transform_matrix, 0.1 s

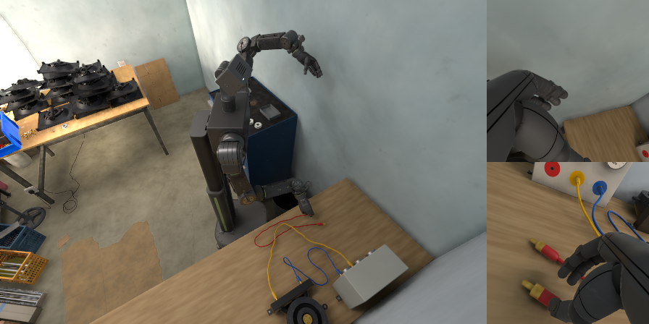R 480 -198 45, 33 3 -94, 28 -96 6, 23, tips 13 23 104, 20 58 105, 5 59 105, -8 34 54, -18 33 50. L 444 228 670, 20 -82 -54, -83 -43 36, 81, tips 13 10 103, 18 -89 104, 3 -89 105, -11 -90 102, -24 -88 86. Base. Camera 250 -856 1296, -12 63 -77, 99 9 -8
right matrix: 0.902 0.282 0.329 0.480 0.287 -0.957 0.033 -0.198 0.324 0.064 -0.944 0.045; gripper: 0.023; thumb: 0.013 0.023 0.104; index: 0.020 0.058 0.105; middle: 0.005 0.059 0.105; ring: -0.008 0.034 0.054; little: -0.018 0.033 0.050
left matrix: 0.524 -0.828 0.199 0.444 -0.373 -0.434 -0.820 0.228 0.766 0.356 -0.536 0.670; gripper: 0.081; thumb: 0.013 0.010 0.103; index: 0.018 -0.089 0.104; middle: 0.003 -0.089 0.105; ring: -0.011 -0.090 0.102; little: -0.024 -0.088 0.086
base: 0.000 0.000 0.000

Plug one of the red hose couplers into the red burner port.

right matrix: 0.952 0.223 0.207 0.487 0.233 -0.972 -0.024 -0.198 0.196 0.072 -0.978 0.024; gripper: 0.019; thumb: 0.013 0.023 0.103; middle: 0.005 0.059 0.104
left matrix: 0.523 -0.829 0.200 0.444 -0.374 -0.433 -0.820 0.228 0.766 0.354 -0.536 0.671
